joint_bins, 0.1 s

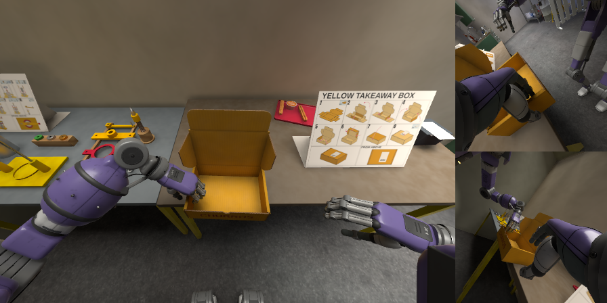R joints -24 34 42 123 125 -71 -83, 259 -270 928, 31 54 -79, 39 68 62, 62, tips 15 8 124, 21 85 125, 4 86 125, -12 86 122. L joints 44 43 -31 116 79 -84 -55, 362 123 847, 0 0 -100, 16 99 0, 36, tips 15 -19 125, 21 -68 125, 4 -72 125, -12 -70 122. Torso joints 440. Base. Head -1 50. Camera 160 -1 1319, 64 -1 -76, -1 -100 0

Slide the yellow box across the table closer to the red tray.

128 128 128 128 128 128 128 166 128 128 128 128 128 128 128 128 128 128 128 128 128 128 128 128 128 128 128 74 128 127 128 128 129 128 128 129 128 128 129 128 128 128 128 128 128 128
